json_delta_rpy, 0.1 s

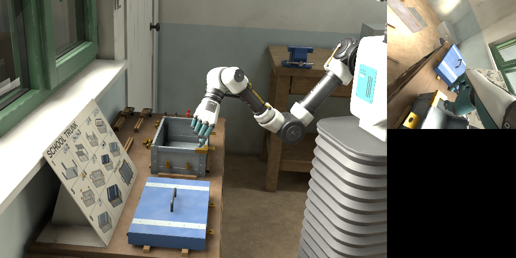R 561 -157 162, 29 -9 -95, 35 94 2, 14, tips 15 27 124, 15 67 126, 6 44 72, -10 39 64, -22 40 57. Base. Camera 972 1138 765, -26 -89 -38, -96 26 4

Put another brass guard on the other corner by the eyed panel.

{}
